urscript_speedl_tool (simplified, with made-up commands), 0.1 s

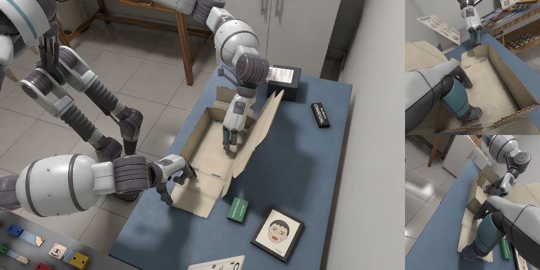R -142 850 484, 16 98 -9, 55 -1 83, 59, tips 21 4 153, 22 112 155, 9 54 93. L 27 859 677, -11 99 3, 27 0 96, 42, tips 22 -14 153, 22 -100 154, 9 -54 93. Base. Camera 881, -6 78 63, 100 8 0

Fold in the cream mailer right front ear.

right: speedl(in_tool([-0.005, 0.133, -0.014, 0.17, 0.38, 0.00]), a=5)
right: rq_move(128)
right: set_thumb([0.000, 0.000, 0.000])
right: set_index([0.000, 0.000, 0.000])
right: set_middle([0.000, 0.000, 0.000])
left: speedl(in_tool([0.000, 0.000, 0.000, 0.00, 0.00, 0.00]), a=5)
left: rq_move(197)
left: set_thumb([0.000, 0.000, 0.000])
left: set_index([0.000, 0.000, 0.000])
left: set_middle([0.000, 0.000, 0.000])
set_base([0.000, 0.000, 0.00])
